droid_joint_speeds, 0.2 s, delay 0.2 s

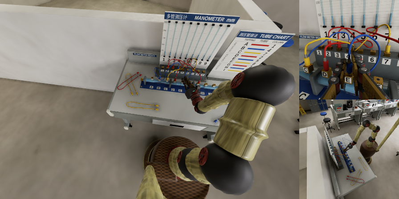R joints 20 1 49 117 141 73 7, 615 -37 122, 95 29 -12, 29 -96 2, 12. Torso joints 80. Base. Camera 40 197 755, 50 5 -87, 10 -100 0

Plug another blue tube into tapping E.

[0.01, 0.05, 0.05, -0.03, 0.00, 0.06, -0.04, 1.00, 0.000, 0.000, 0.000, 0.00]
